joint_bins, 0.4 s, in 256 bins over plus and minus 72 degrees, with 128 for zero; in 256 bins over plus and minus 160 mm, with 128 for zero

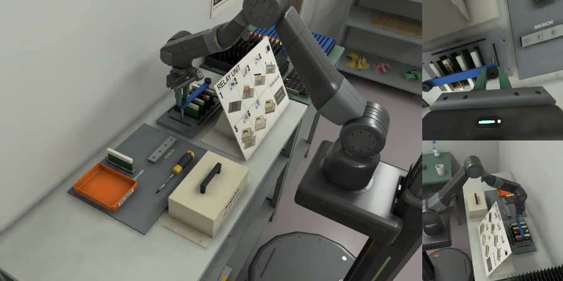R joints -4 57 64 0 60 -166, 681 -27 115, -1 0 -100, 19 98 0, 25. Torso joints 527. Base. Camera 74 901 934, 34 -66 -68, -87 -50 5

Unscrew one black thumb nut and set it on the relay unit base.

125 127 127 127 130 185 0 128 128 128 128
